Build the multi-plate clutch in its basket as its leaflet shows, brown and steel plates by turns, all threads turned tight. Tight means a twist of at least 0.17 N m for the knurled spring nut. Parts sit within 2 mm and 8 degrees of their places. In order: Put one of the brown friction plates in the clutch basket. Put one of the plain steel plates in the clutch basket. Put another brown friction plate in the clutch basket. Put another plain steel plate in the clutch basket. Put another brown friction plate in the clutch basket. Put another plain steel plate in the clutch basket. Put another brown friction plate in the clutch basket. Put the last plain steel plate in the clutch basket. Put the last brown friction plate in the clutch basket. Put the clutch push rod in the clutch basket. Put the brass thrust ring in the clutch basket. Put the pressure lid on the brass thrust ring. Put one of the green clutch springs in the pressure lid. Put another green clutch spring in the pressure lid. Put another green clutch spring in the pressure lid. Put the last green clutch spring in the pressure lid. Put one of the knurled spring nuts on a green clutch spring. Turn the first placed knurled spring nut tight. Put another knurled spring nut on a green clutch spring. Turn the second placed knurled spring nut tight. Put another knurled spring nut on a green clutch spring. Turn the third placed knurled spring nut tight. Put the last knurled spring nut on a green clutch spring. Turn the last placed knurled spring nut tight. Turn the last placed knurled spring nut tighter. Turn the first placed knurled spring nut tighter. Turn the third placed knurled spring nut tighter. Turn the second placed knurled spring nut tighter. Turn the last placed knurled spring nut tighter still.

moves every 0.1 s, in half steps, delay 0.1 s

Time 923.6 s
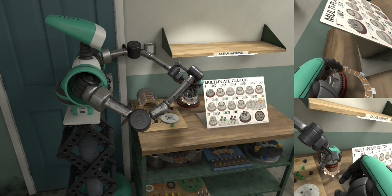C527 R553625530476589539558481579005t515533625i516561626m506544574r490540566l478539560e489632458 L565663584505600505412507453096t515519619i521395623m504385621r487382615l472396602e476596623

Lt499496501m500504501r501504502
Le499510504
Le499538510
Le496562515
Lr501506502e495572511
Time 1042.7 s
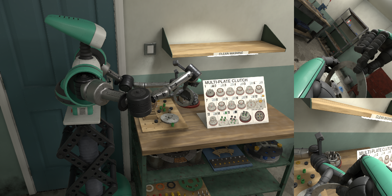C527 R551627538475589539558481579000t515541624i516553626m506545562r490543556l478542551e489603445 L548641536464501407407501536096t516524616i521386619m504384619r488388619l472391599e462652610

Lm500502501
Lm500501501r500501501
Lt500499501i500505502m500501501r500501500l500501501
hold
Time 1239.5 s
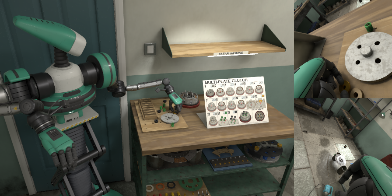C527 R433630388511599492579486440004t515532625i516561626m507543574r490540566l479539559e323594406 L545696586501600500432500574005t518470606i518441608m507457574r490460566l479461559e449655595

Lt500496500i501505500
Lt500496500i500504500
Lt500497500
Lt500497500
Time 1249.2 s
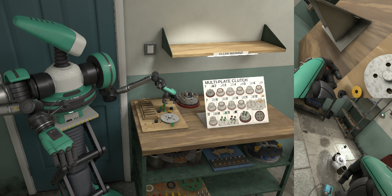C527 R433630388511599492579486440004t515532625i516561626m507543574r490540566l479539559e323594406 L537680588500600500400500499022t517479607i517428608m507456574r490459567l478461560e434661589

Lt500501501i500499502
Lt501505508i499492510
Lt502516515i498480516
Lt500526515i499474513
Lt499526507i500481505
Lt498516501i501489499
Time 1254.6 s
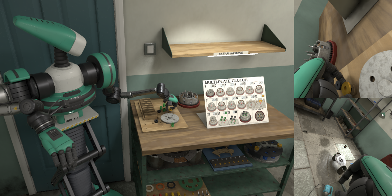C527 R433630388511599492579486440004t515532625i516561626m507543574r490540566l479539559e323594406 L537688587486594532408500461012t515472624i515434625m507456565r490459558l479459553e442663587

L539442547499512490500
L556446566499516486500e518478525
L566450577500520481500m500500499r499499499e517476526
L572454583501522479500e519476523
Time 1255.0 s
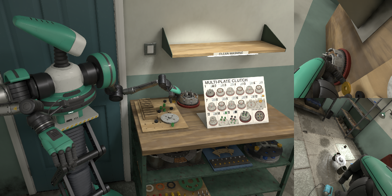C527 R433630388511599492579486440004t515532625i516561626m507543574r490540566l479539559e323594406 L545676596496595532406506468012t515472624i515434625m507455563r490458557l478459551e446660591

L571456584501522479500e523476521
L572460585499520486500
L573470584500518496500
L576488576506512513500
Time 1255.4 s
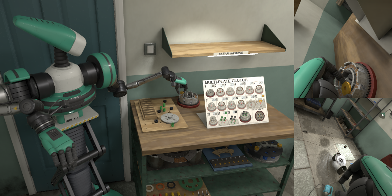C527 R433630388511599492579486440004t515532625i516561626m507543574r490540566l479539559e323594406 L561667613512594531403518482012t515472624i515434625m507455562r490458556l478459551e452654596

L572506567510506527500
L554512546509502528500
L530512527506500517500
L509508512505500508500
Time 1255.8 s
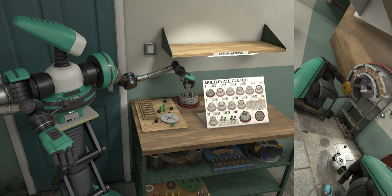C527 R433630388511599492579486440004t515532625i516561626m507543574r490540566l479539559e323594406 L574666626502594533401506488012t515472624i515434625m507455562r490458556l478459551e469641599

L500504504
hold
hold
L501510498497500501500
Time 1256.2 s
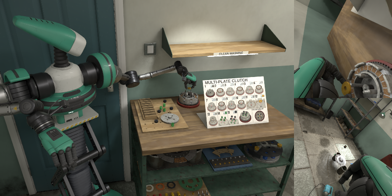C527 R432630388511599492579486440004t515532625i516561626m507543574r490540566l479539559e323594406 L576668628497593536401501489012t515472624i515434625m507455562r490458556l478459551e472639598

L502520497
L501530498
L500536500
L500538500
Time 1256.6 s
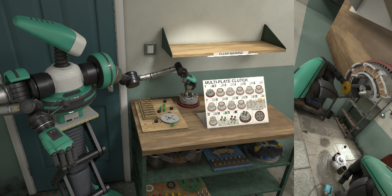C527 R433630388511599492579486440004t515532625i516561626m507543574r490540566l479539559e323594406 L576672628496594534401500489012t515472624i515434625m507455562r490458556l478459551e472640598

L498538499
L500532500
L500522500
L500510500
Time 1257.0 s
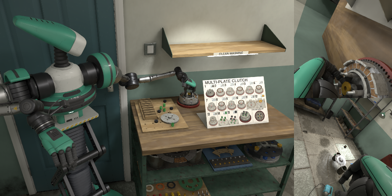C527 R433630388511599492579486440004t515532625i516561626m507543574r490540566l479539559e323594406 L576679628496594534401500489012t515472624i515434625m507455562r490458556l478459551e471642597

hold
hold
L500502500497500501500
L499504502
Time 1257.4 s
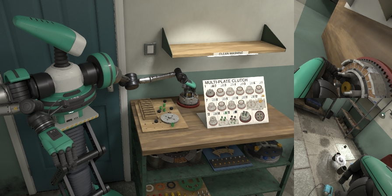C527 R433630388511599492579486440004t515532625i516561626m507543574r490540566l479539559e323594406 L576681628496594534401500489012t515472624i515434625m507455562r490458556l478459551e471643597

L499506502
L500508500
L500510500
L500508500
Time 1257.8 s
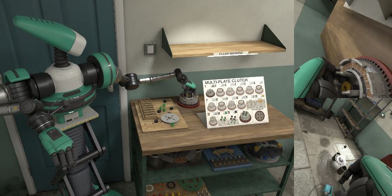C527 R433630388511599492579486440004t515532625i516561626m507543574r490540566l479539559e323594406 L576682628496594533401500489012t515472624i515434625m507455562r490458556l478459551e471643596

hold
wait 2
Lt500496499i500504499
Lt501500500i500501500
Lt500501500i500499500
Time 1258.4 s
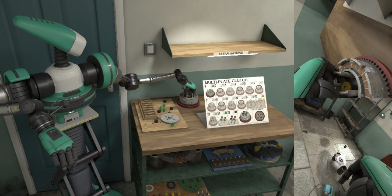C527 R433630388511599492579486440004t515532625i516561626m507543574r490540566l479539559e323594406 L576683628496594533401500489012t515472624i515434625m507455562r490458556l478459551e471643596

Lt500501500i500498500
Lt499502500i500498500
Lt500503500i500497500
Lt500504500m500500502r500501501l500501501
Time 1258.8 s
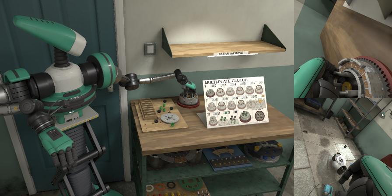C527 R433630388511599492579486440004t515532625i516561626m507543574r490540566l479539559e323594406 L576683628496594533401500489015t515474624i515432625m507455562r490458556l478459551e471643596

Li500498500m500501506r500503503l500501504
Lm500502507r500501506l500501503
Li500499500m500501507r500500505l501501505
Lm500500505r500500503l501501504
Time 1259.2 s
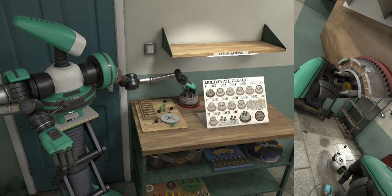C527 R433630388511599492579486440004t515532625i516561626m507543574r490540566l479539559e323594406 L576683628496594533401500489020t515477624i515429625m507456567r490460559l478460554e471643596

Lm500500502r500500503l501501504
Lm500500502l500500502
Lr500500502
hold
L500494500t500498500i500502500r500500501e499492506
